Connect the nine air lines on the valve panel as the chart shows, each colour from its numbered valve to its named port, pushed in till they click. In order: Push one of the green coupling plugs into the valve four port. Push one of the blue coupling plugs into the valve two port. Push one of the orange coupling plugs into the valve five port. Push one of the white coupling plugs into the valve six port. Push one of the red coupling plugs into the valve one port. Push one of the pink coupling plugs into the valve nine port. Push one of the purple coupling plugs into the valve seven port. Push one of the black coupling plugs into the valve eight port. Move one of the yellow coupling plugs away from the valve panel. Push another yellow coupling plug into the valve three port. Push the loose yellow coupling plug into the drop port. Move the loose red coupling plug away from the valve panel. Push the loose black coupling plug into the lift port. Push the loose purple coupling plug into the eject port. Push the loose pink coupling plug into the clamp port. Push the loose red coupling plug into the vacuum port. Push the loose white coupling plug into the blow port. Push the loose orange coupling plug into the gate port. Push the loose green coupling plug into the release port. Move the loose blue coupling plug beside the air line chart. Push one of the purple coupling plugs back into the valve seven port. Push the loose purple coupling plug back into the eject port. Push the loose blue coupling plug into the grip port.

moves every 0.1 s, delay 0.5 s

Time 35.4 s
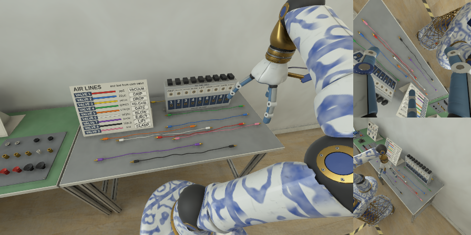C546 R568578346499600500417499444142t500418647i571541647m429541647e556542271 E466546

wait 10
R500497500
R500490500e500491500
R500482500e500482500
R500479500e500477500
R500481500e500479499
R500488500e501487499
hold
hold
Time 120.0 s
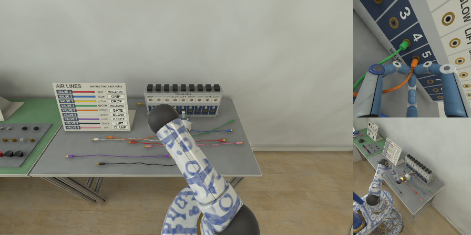C548 R512669409499521598587451511010t500487633i512506633m489506633e491581323 E500548

Ri495497499
Rt500503498i498499498m503498497
Rt500512492i488493488m515492488
Rt500520484i478488476m525486475
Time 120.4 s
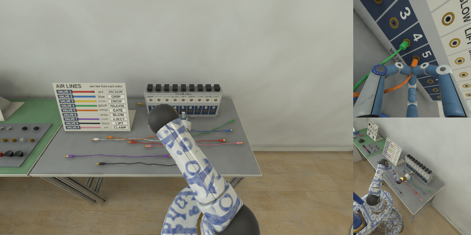C548 R512669409500521598587451511001t500491634i507504633m493505634e491581323 E500548

Rt500524478i473485465m530483464
Ri473485466m529483465
R500500501t500522479i473485467
R500500504
R500500507
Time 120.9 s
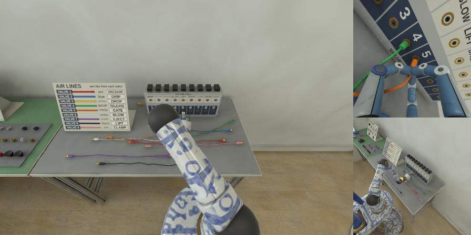C548 R512669409500521598587451511000t500491633i505503633m493504634e491581323 E500548

R500499509
R500499511e500502501
R500499513e500503501
R500499514
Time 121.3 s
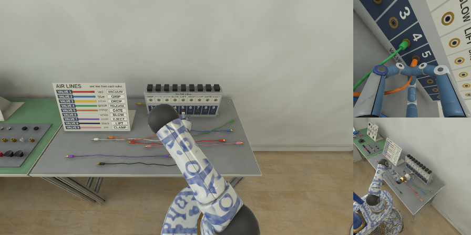C548 R512669409500521598587451511000t500493633i505502632m494503633e491581323 E500548

R501499516m529484466
R501499517i473485468
R500500513
hold
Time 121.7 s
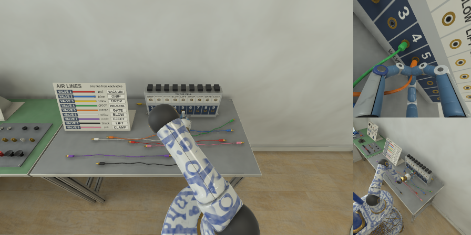C548 R512669411500521598587451511000t500493632i505502632m494503633e491582324 E500548

R500500512
hold
Rt500522481i473485469m528484468
R500500507t500514487i481490479m521488478
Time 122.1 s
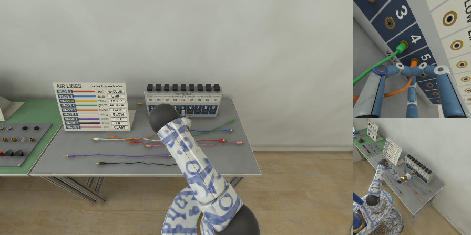C547 R512669413500521598587451511000t500493632i505502632m494503632e492582325 E500548

R500500502t500499496i498500494m504498493
R500501500t500488501i512508501m490507500
R500501498t500486503i514510503m487508502
R500500496t500486504i515510505m486509504
R500498494t500491502i507504502m493504502
